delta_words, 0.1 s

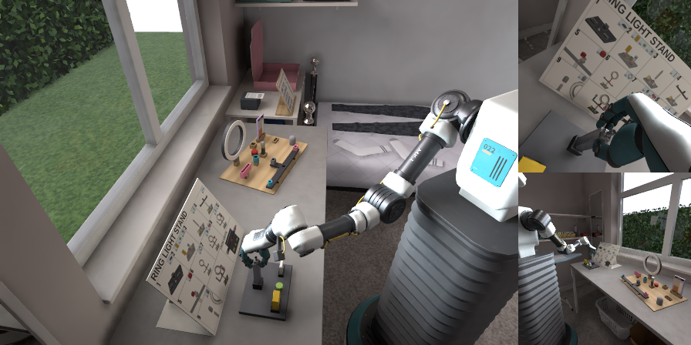R -48 858 616, 0 100 0, -98 0 19, 19, tips 15 29 124, 24 63 126, 6 63 125, -10 41 66, -22 39 60. Base. Camera 1002, -3 63 78, 100 4 0

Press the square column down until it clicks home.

R right 0 close 16t500503500i500497500m500495500l500500500 B500500500
